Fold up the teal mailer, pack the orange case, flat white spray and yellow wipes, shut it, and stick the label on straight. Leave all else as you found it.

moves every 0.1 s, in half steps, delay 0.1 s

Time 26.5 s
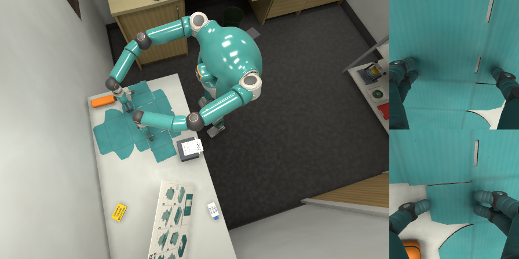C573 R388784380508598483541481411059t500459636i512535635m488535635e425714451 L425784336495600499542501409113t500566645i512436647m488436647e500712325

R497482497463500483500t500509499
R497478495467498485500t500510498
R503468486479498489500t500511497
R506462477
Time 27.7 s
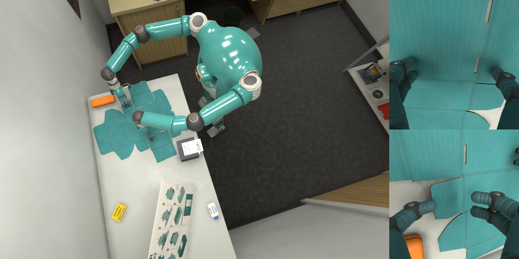C573 R387778382515594468539465415045t500468633i512530632m488530632e424713458 L425784336495600499542501409113t500565645i512435646m488436647e500712325

R498532493t500500498i500500499m500500499 Li500503502
R508520477t500496501i500503501m500503501
R511504468501500503500 Lt500495502i500504502
R511490468500500506500t500500501i500500501m500500501
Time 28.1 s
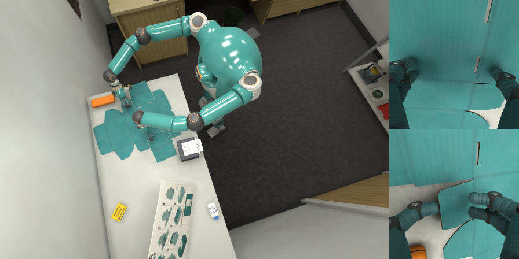C573 R387783382514594468539465415039t500471629i512527630m488527630e424716457 L425784336495600499542501409113t500565645i512435647m488436647e500712325

R511476468498500512500m500499500
R511468468495500515500i500496500m500496500 Li500504501
R515468463491498514500t500506498i500497499m500497499
R516474459488498511500t500511496i500494498m500494498e497480503 Li500504501
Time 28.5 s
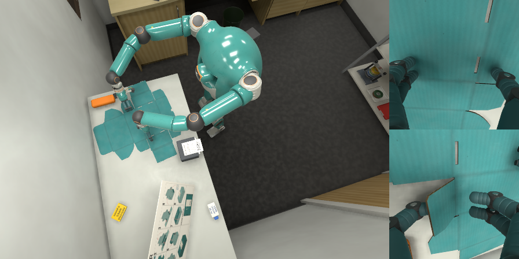C573 R391777374505594466543467416040t500470630i512527631m488527631e424712458 L425784336495600499542501409113t500566646i512435647m488436647e500712325

R517486455484498503500t500516493i500490496m500490496
R518498453480498497500t500515493i500490495m500490495
R518514453475496492500t500508496i500494497m500494497 Lt500493502
R517524455475494487500t500500501i500501500m500500501
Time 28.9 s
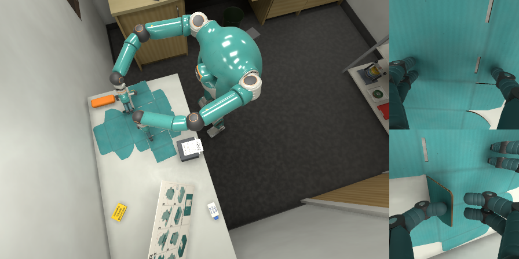C573 R395774366503590456545459420018t500484625i512519627m488519627e424712458 L425784336495600498542501409113t500566646i512435646m488436647e500712325

R515536463477496488500t500500503i500498502m500498502
R510540470478498490500t500490506i500504504m500504504 Lt500493501
R505530480487498494500t500489506m500504503 Li500505502
Rt500488505
